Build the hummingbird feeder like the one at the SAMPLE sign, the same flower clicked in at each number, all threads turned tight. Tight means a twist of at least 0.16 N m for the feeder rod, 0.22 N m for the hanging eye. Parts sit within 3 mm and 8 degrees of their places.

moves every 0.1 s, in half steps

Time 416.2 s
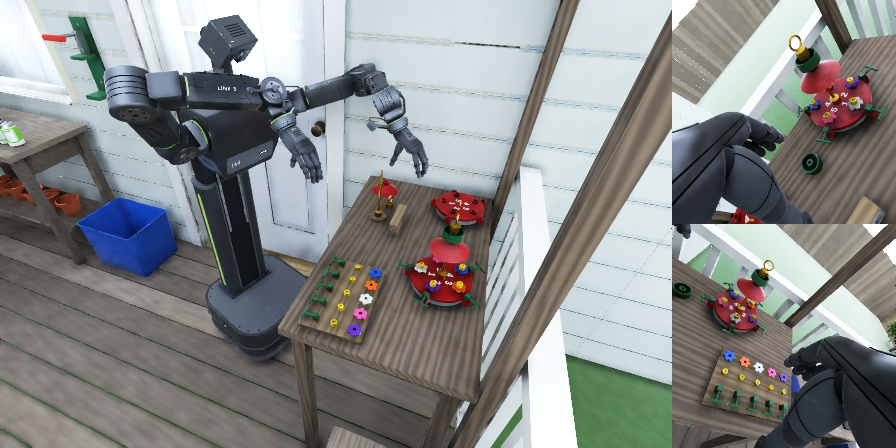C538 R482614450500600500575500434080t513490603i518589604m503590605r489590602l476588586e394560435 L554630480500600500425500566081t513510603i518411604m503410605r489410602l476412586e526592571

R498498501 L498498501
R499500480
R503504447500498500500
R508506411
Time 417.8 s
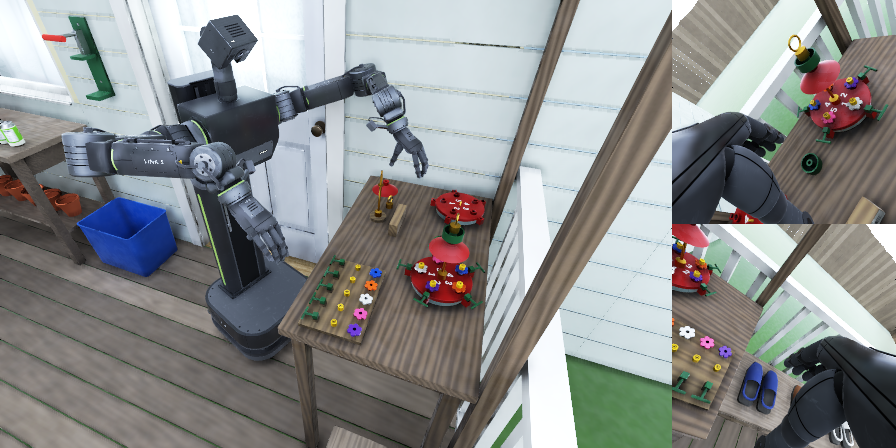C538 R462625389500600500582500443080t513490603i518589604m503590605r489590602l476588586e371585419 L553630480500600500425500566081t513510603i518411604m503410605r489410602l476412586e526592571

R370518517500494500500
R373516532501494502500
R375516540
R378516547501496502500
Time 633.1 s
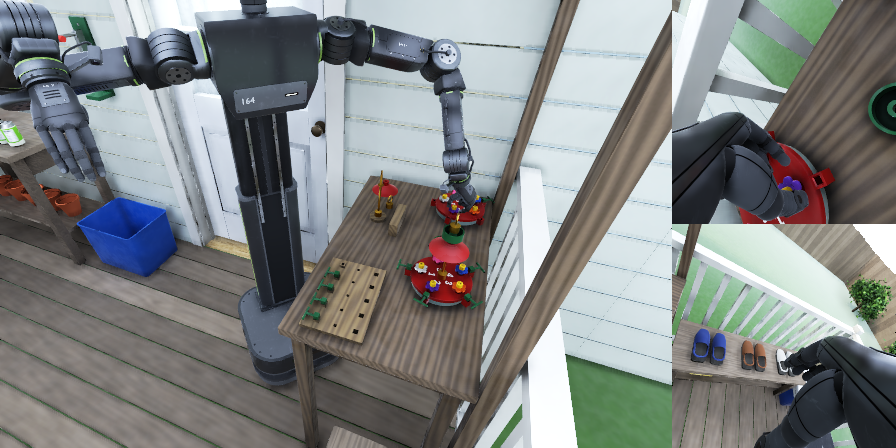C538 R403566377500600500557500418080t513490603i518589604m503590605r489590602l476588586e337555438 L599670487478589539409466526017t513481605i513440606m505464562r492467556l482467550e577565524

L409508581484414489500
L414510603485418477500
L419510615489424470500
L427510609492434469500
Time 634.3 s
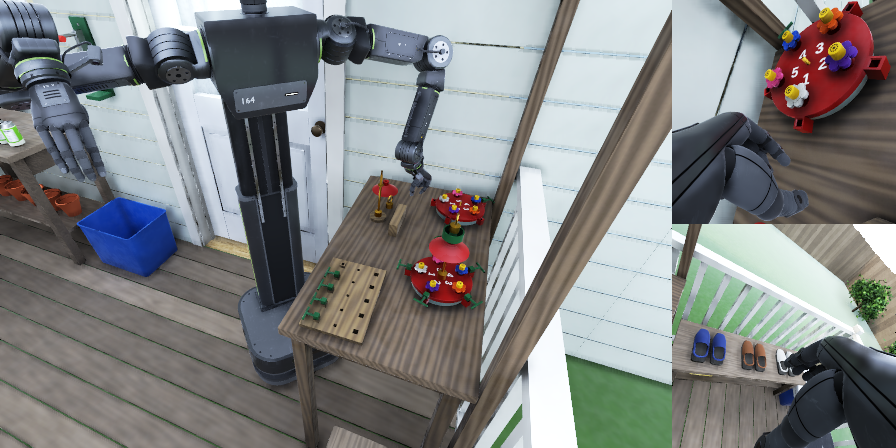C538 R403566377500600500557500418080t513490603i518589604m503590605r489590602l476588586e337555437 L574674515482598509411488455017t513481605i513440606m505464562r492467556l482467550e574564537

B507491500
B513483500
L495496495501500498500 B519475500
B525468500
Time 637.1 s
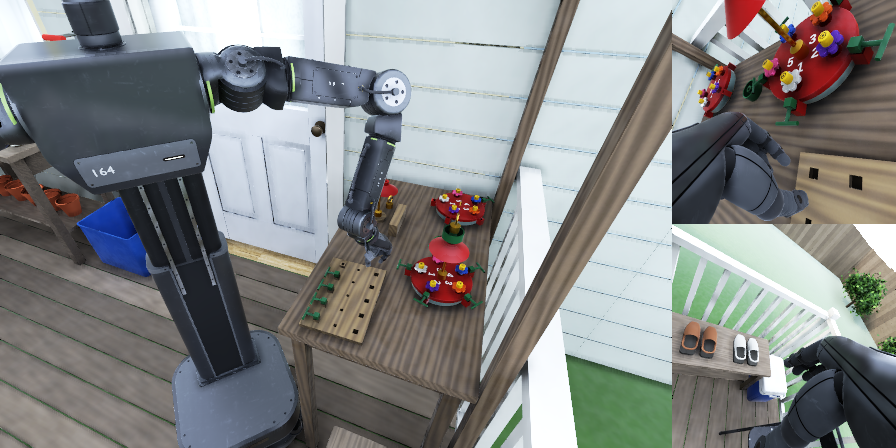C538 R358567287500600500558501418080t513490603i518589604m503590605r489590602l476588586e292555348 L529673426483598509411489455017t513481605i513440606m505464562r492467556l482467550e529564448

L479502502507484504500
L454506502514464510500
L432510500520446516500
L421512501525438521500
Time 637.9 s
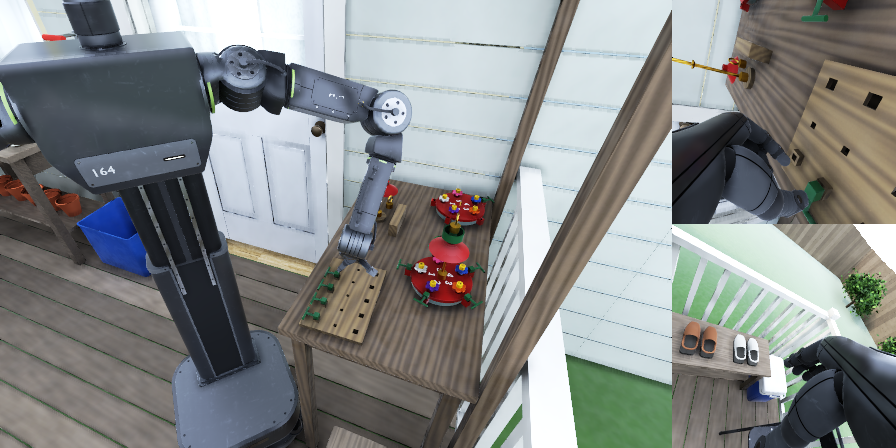C538 R358567287500600500558500418080t513490603i518589604m503590605r489590602l476588586e292555348 L506677426454589510458488410017t513481605i513440606m505464562r492467556l482467550e529572439

L464504503506472514500
hold
hold
hold
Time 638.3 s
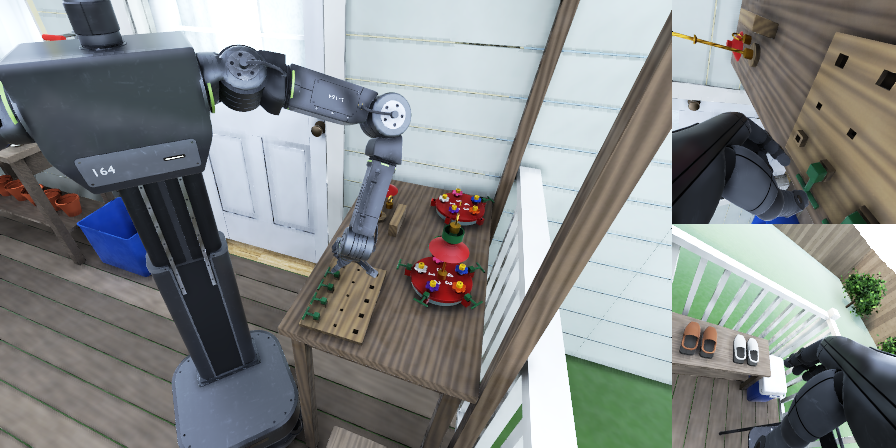C538 R358567287500600500558500418080t513490603i518589604m503590605r489590602l476588586e292555348 L502677426450586507466488407017t513481605i513440606m505464562r492467556l482467550e528573438

hold
L501516502
L503532503
L502540501
L502536501
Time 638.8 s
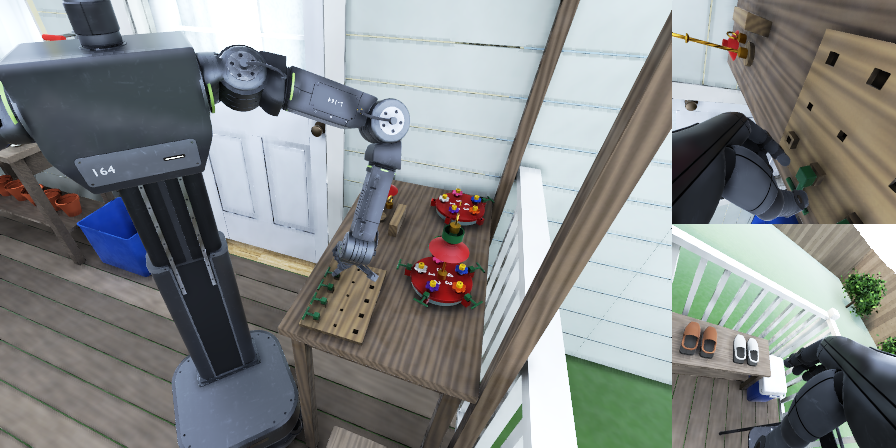C538 R358566288500600500558500418080t513490603i518589604m503590605r489590602l476588586e292555348 L503682426450586507466488407017t513481605i513440606m505464562r492467556l482467550e528576436

L499524502498500499500
hold
hold
L499500502500500500500
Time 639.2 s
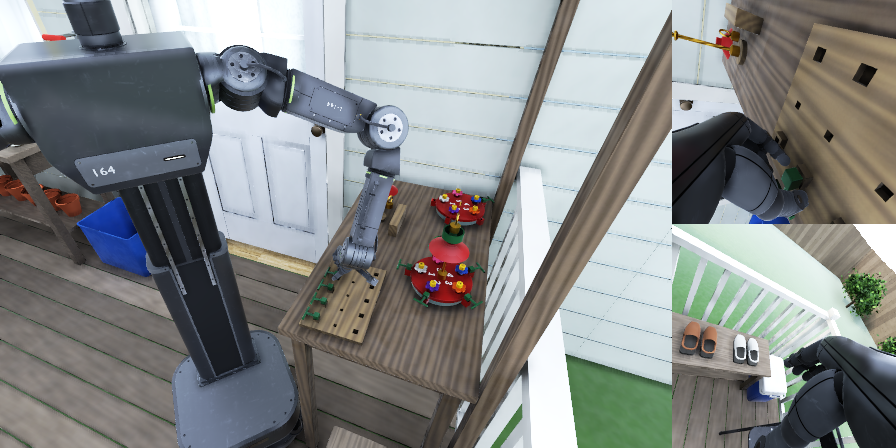C538 R358567288500600500558500418080t513490603i518589604m503590605r489590602l476588586e292555348 L503685426450586507466488407017t513481605i513440606m505464562r492467556l482467550e527578435

hold
hold
Lt500496500i500503500
Lt500493500i500506500
hold
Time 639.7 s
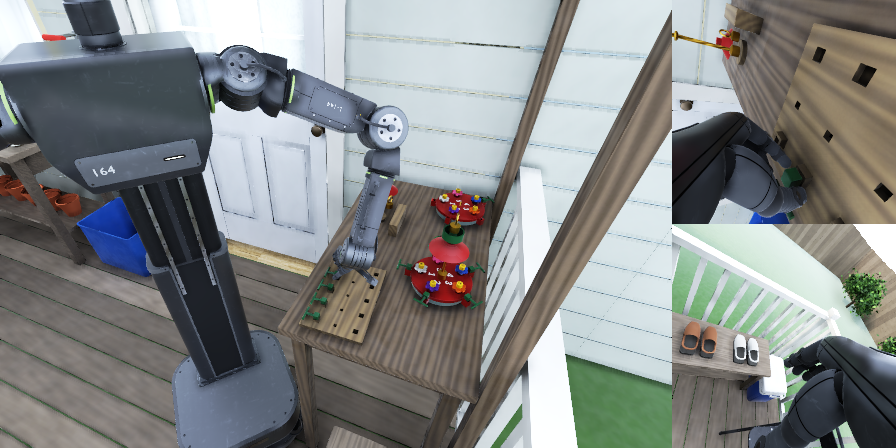C538 R358567287500600500558500418080t513490603i518589604m503590605r489590602l476588586e292555348 L503685426449586507466488407010t513476605i513444606m505464562r492467556l482467550e527579435

Lt500494500i500506500
Lt500494500i500506500
Lt500499500i500506500
Lt500496499i500503499
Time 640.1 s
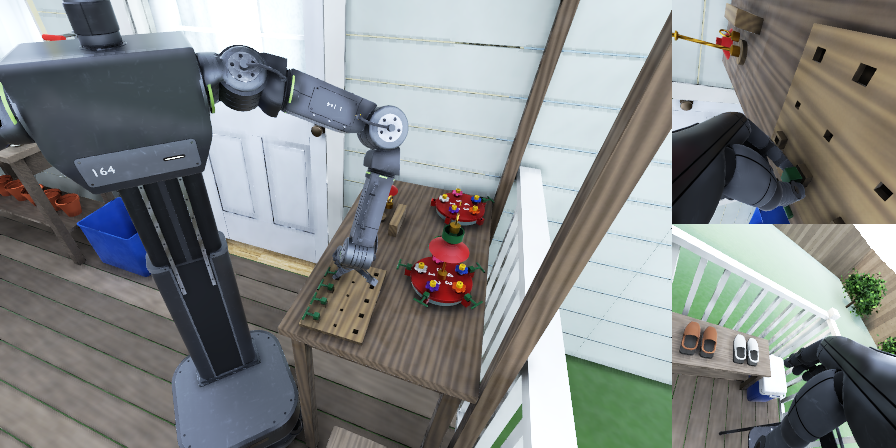C538 R358567287500600500558500418080t513490603i518589604m503590605r489590602l476588586e292555348 L503685426449586507466488407005t513474605i513450606m505463562r492467556l482467550e527579435

Lt501491497i501506498m500500499r500500498l500500499
L499494502t501488496i501508497m500500497l501500498
L501472502r500500497
L506448500500504500500i501509497m500500497l501500498e512462516
L532444488500524500500m500500497r500500498l500500498
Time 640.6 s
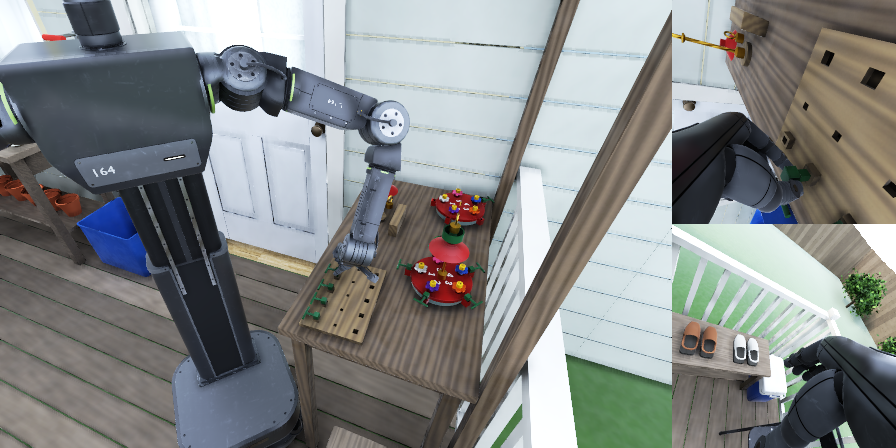C538 R358567287500600500558500418080t513490603i518589604m503590605r489590602l476588586e292555348 L503681426450586507466488407003t513471604i513449605m505463559r492467553l483467547e528575437

L563452474499548502500r500500498l500500498
L589464462501566502500m500500497r500500498l500500498
L601472457502576501500e508484471
L603476458502578501500m500500498r500500498l500499498e509482469
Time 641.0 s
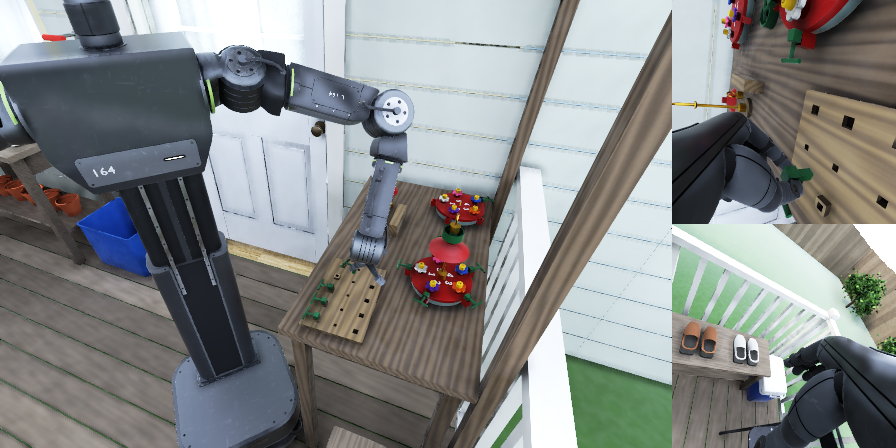C538 R358566287500600500558500418080t513490603i518589604m503590605r489590602l476588586e292555348 L517673421454585524436487424003t513471604i513449605m505463556r492467551l482467545e530571435

L596478460500574500500m500500498r500500498
L579482468501562498500
L560486477501548498500
L535492487501530498500m500499499r500499499l500499499
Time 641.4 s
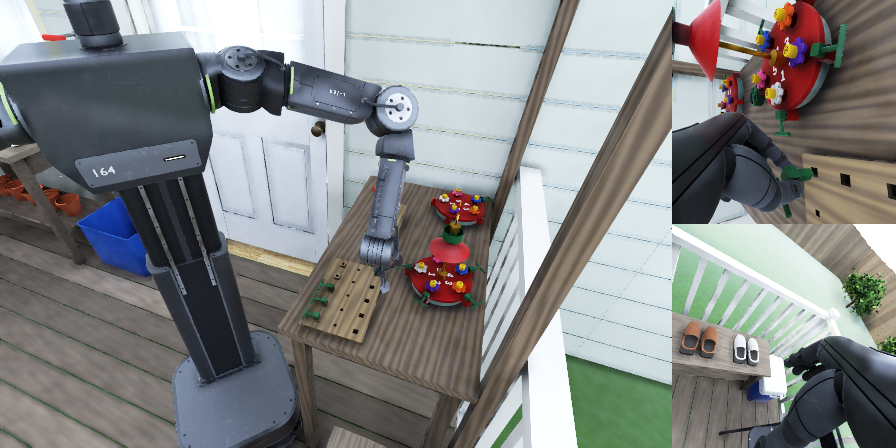C538 R358567288500600500558500418080t513490603i518589604m503590605r489590602l476588586e292555348 L533670415467585541412487455003t513471604i513449605m505463554r492467549l482466544e531569432

L516496494
L504498499
hold
Li502510497r500499499
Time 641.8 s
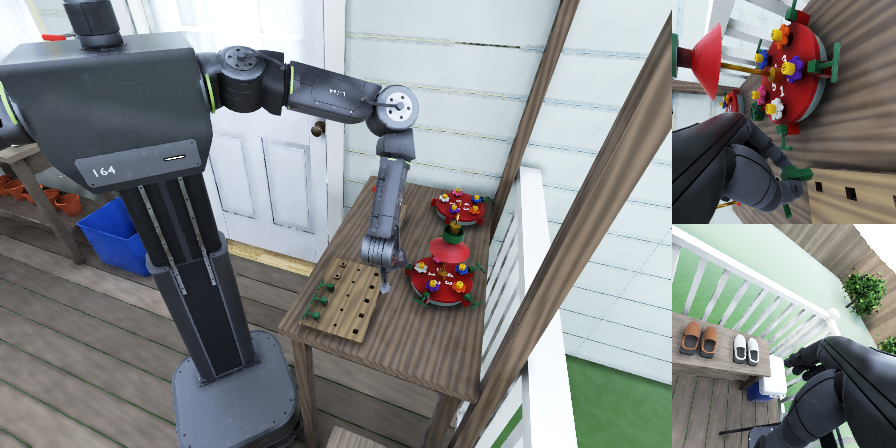C538 R358567287500600500558500418080t513490603i518589604m503590605r489590602l476588586e292555348 L535669414470585543409488461003t513471604i513449605m505462553r492466548l482465543e531568432

hold
B497505502
B491513506
Lt501491498r499499500 B484523511
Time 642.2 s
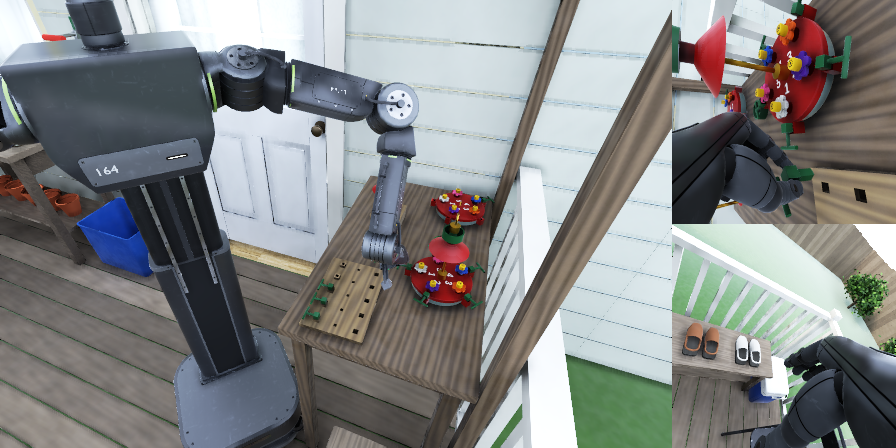C538 R361567289500600501559501419080t513490603i518589604m503590605r489590602l476588586e294555350 L536669419470585543409488460003t513471604i514449606m505462553r492465547l482465543e532568436

B478531515
B472539518
B468545521
B465550524
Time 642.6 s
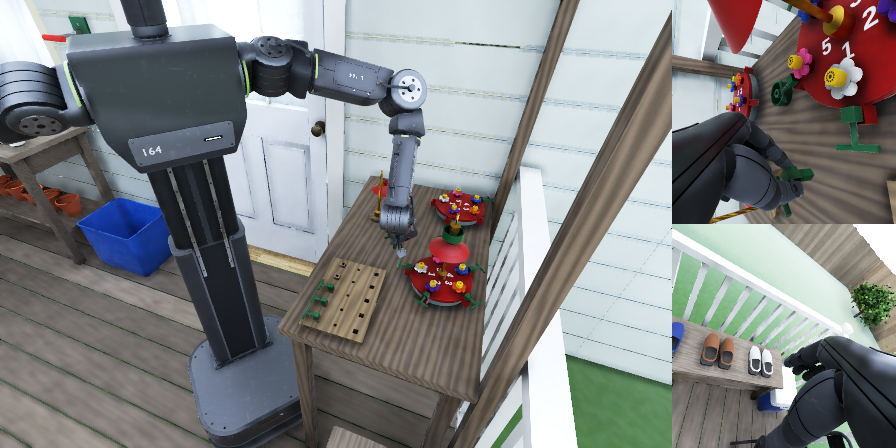C538 R380566308500600500563500423080t513490603i518589604m503590605r489590602l476588586e307555361 L547669447467585540412488454003t513472605i514450606m505462553r491464547l482465543e540568460

B463552525
B462553525
B462553525
B464551525
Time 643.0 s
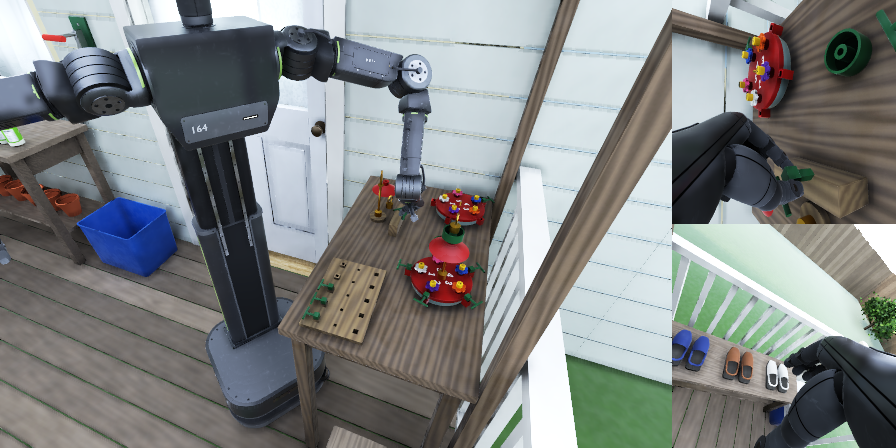C538 R402566332500600500569500428080t513490603i518589604m503590605r489590602l476588586e325555379 L558670483464585538416488448003t513472605i514450606m505462553r491464547l482465543e550568495

B467547523
B471541520
B475534516
B481526512
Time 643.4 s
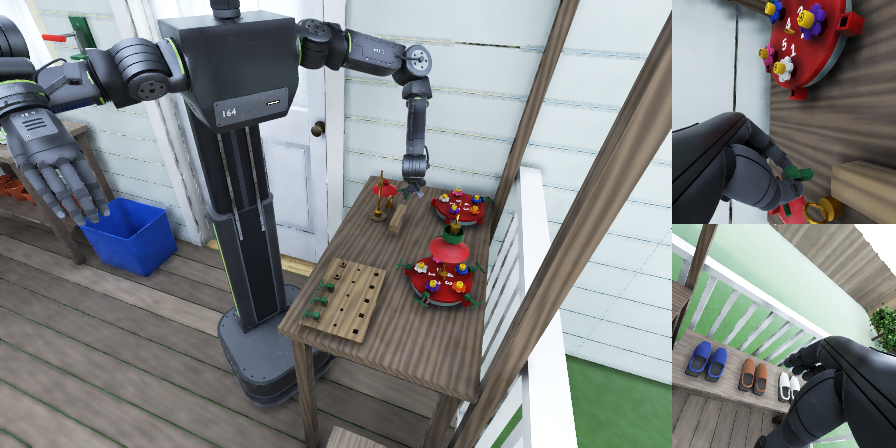C538 R418566351499600500573500432080t513490603i518589604m503590605r489590602l476588586e338555394 L565670510462585535419487443003t513472605i514450606m505462553r491464547l482465543e556568524

B488518508
B495509504
hold
hold
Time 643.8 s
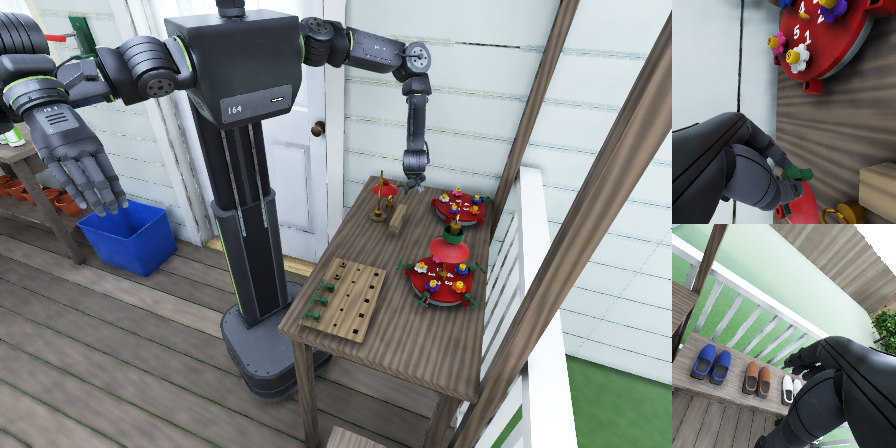C538 R420566354500600500574500432080t513490603i518589604m503590605r489590602l476588586e342555398 L566669515462585535419488442003t513472605i514450606m505462553r491464547l482465543e558568531

hold
hold
hold
hold
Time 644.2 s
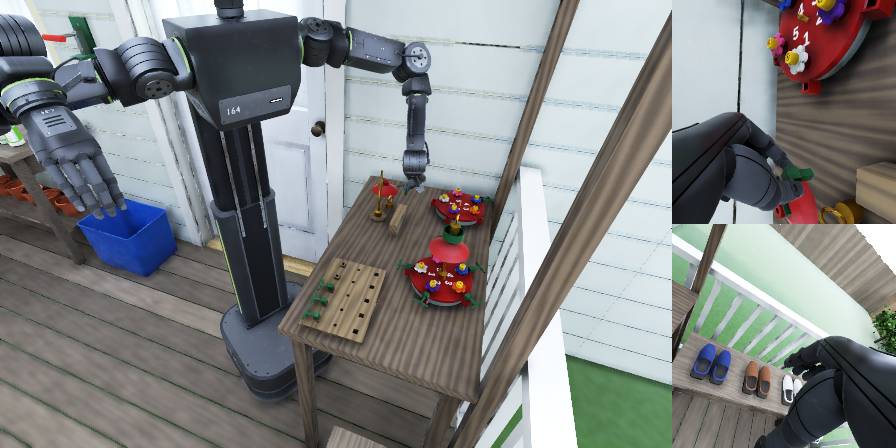C538 R420566353500600500574500432080t513490603i518589604m503590605r489590602l476588586e342555398 L565669515462585535419488442003t513472605i514450606m505462553r491464547l482465543e557568531

hold
hold
hold
Lt502490497
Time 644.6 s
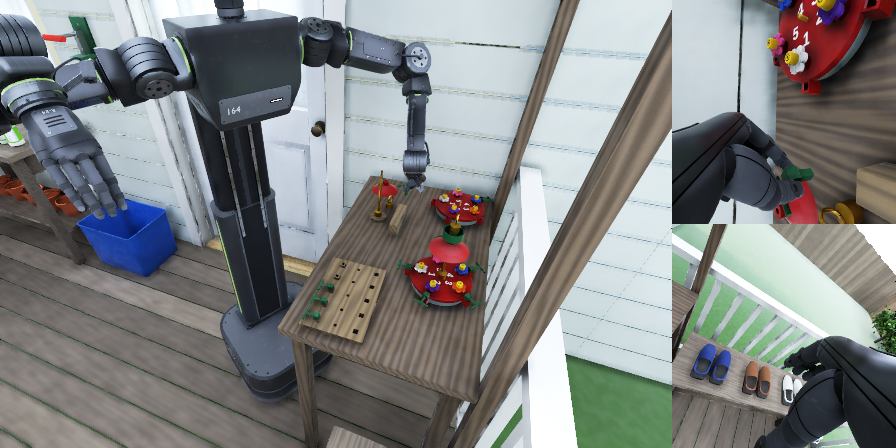C538 R420567353500600500574501432080t513490603i518589604m503590605r489590602l476588586e342555398 L565669515462585535419488442003t513472605i514450606m505462553r491464547l482465543e558568531

hold
L501500503
L519498508500508500500
L544498514500518500500
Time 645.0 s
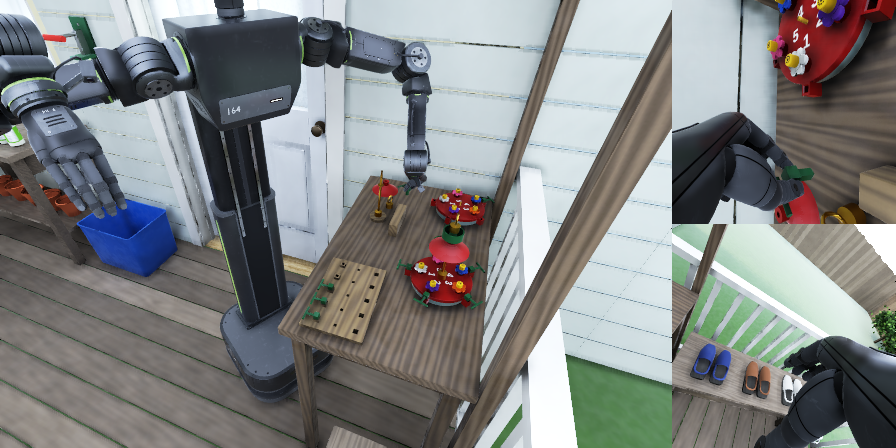C538 R420566353500600500574500432080t513490603i518589604m503590605r489590602l476588586e342555398 L567669515463585536418488445003t513471605i514450606m505462553r491464547l482465543e558568531

L573496525500530500500
L594496531500538500500
L608494536500544500500
L612494536501546498500
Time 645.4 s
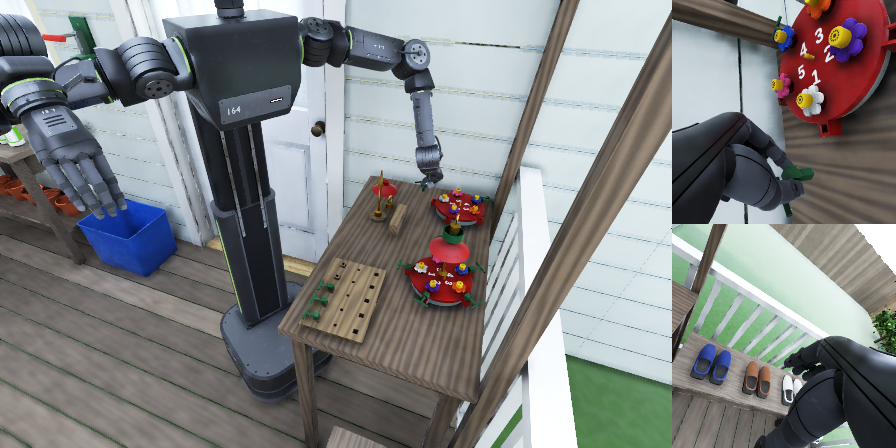C538 R420567353500600500574500432080t513490603i518589604m503590605r489590602l476588586e342555398 L585669521471585544407487465003t513471605i514449606m505462553r491464547l482465543e557567534

L614494537501546498500
L614494537501546498500
L611494538499546497500e500496500
L608494536499544497500
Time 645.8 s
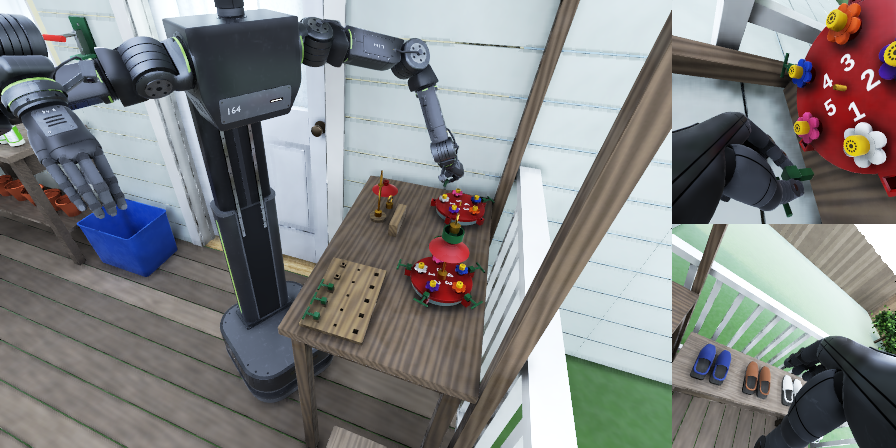C538 R420566353500600500574500432080t513490603i518589604m503590605r489590602l476588586e342555398 L606668527485585551401487492003t513471605i514449606m505462553r491464547l482465543e557566535

L583508528499536497500
L553524519499524497500
L525526509
hold
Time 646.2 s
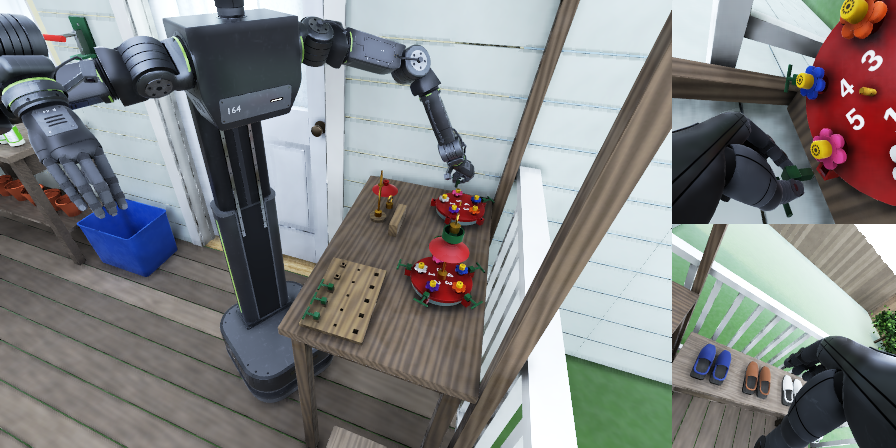C538 R420566353500600500574500432080t513490603i518589604m503590605r489590602l476588586e342555398 L616672530492585552401488505003t513471605i514449606m505462553r491464547l482465543e557570531

L500504500
hold
hold
L496512503501498494500
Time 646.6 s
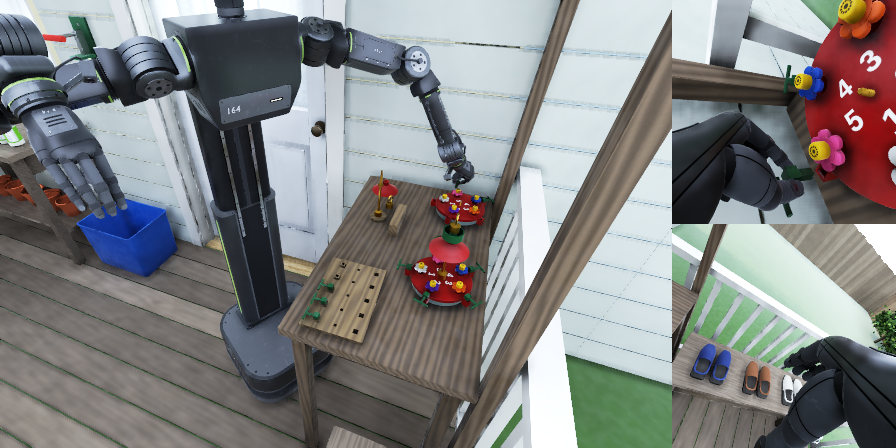C538 R420566353500600500574500432080t513490603i518589604m503590605r489590602l476588586e342555398 L616672530493585552401488506003t513471605i514449606m505462553r491464547l482465543e557570531

L495524504499496488500
L495528504499498488500
L496522503
L497512501
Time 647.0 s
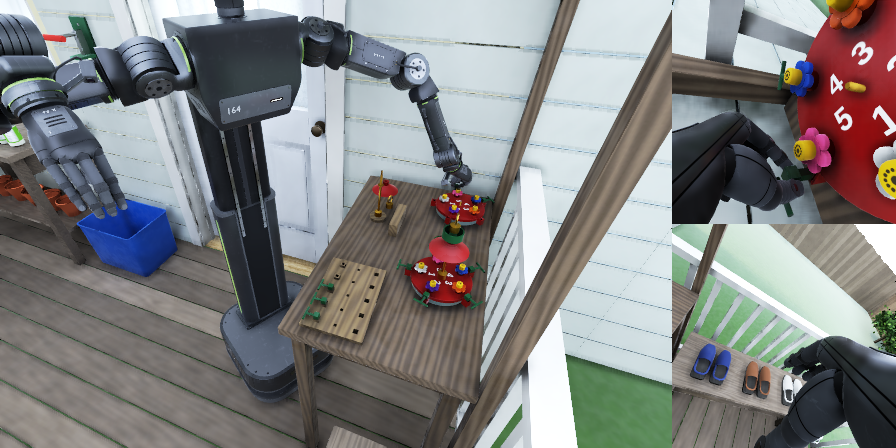C538 R420566353500600500574500432080t513490603i518589604m503590605r489590602l476588586e342555398 L615677531497585552400494504003t513471605i514450606m505462553r491464547l482465543e556574529

L498506499
hold
hold
hold
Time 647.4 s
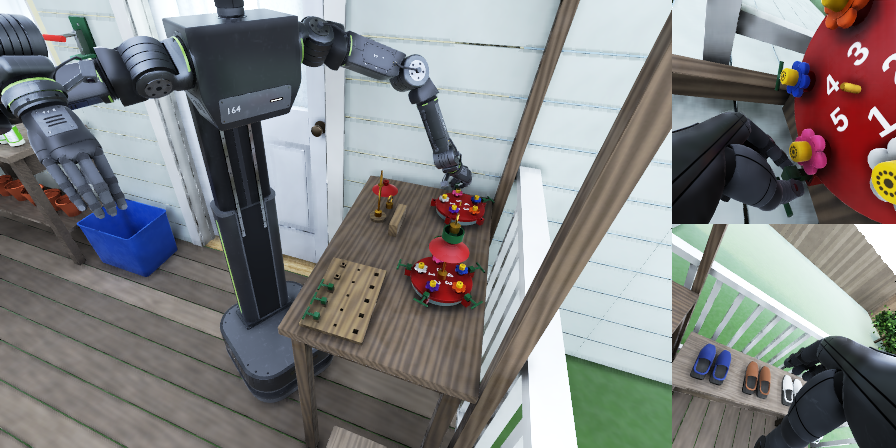C538 R420566353500600500574500432080t513490603i518589604m503590605r489590602l476588586e342555398 L615677531497585552400494504003t513471605i514450606m505462553r491464547l482465543e556575528

L499510502
L499520502
L497520501
hold
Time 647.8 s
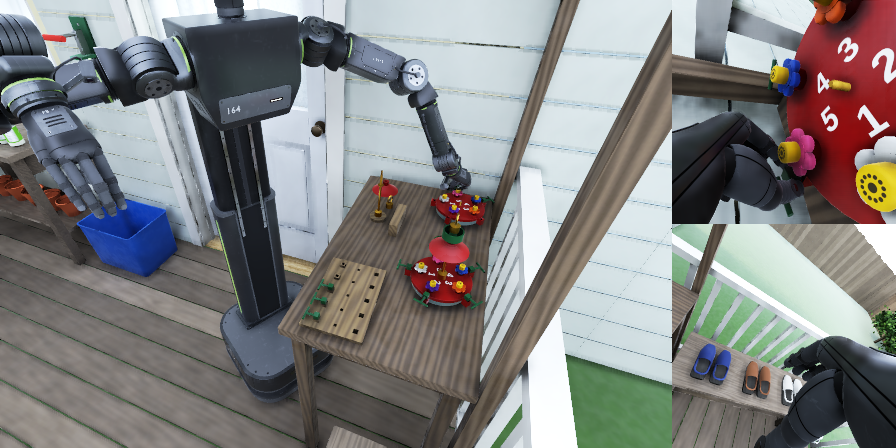C538 R420567353500600500574500432080t513490603i518589604m503590605r489590602l476588586e342555398 L615680531497585552400494504003t513471605i514450606m505462553r491464547l482465543e556578526

hold
hold
Lt502493498i501508497
Lt500498499i500503499
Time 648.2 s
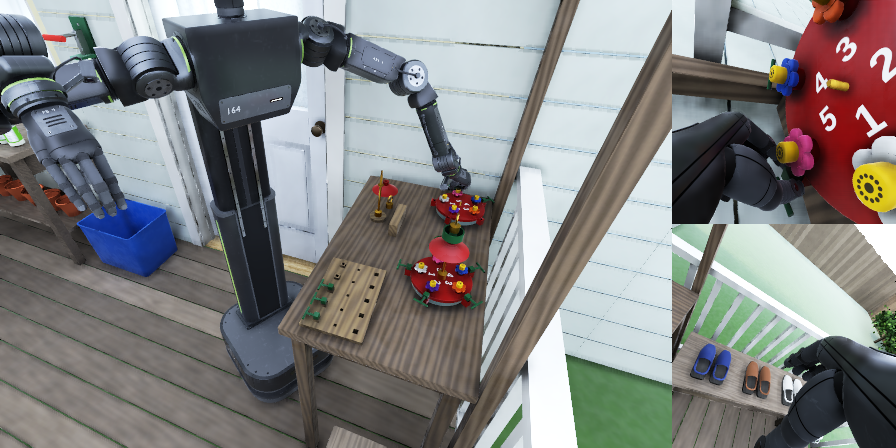C538 R420566353500600500574500432080t513490603i518589604m503590605r489590602l476588586e342555398 L615680531497585552400494504004t514472605i514450605m505462553r491464547l482465543e556578526

L499498502t500501500i500499500
hold
Lt500501500i500498500
Lt500502500i500498500
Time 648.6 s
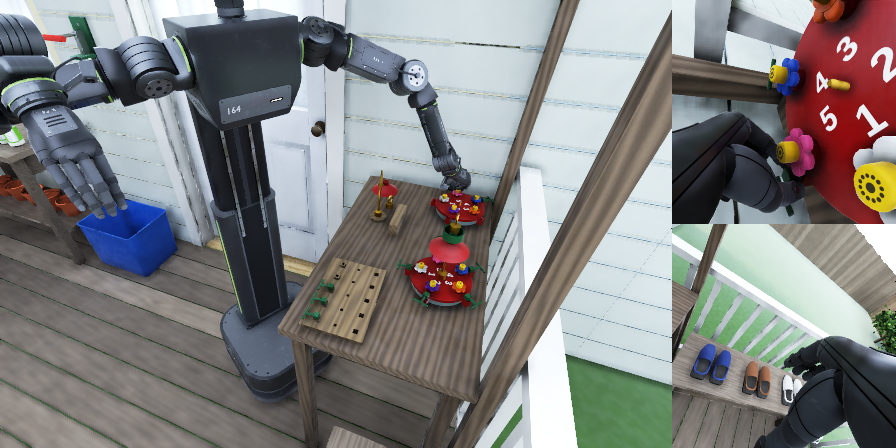C538 R420566353500600500574500432080t513490603i518589604m503590605r489590602l476588586e342555398 L615680531497585552400494504006t514474605i514448606m505462553r491464547l482465543e556578526

Lt500506500i500494500m500500501r500501501l500501501
Lt499508500i499493500m500499503r500501504
Lt499506500m500502506r500501503l500502504
Lm500501506r500501506l500501503
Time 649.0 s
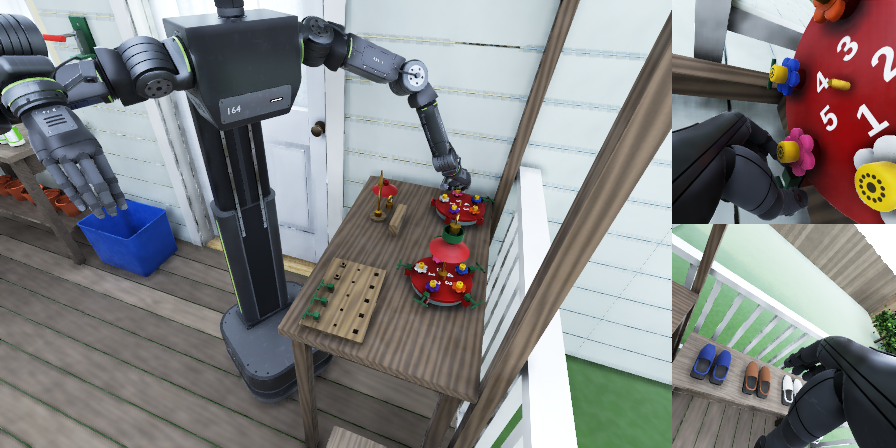C538 R420566353500600500574500432080t513490603i518589604m503590605r489590602l476588586e342555398 L615680531497585552400494504017t513481605i513441606m505463558r491466551l481467545e556578526

Lm500501505l501502503
Lm500500502r500500504l501500504
Lm500500502
L499498502l500500501
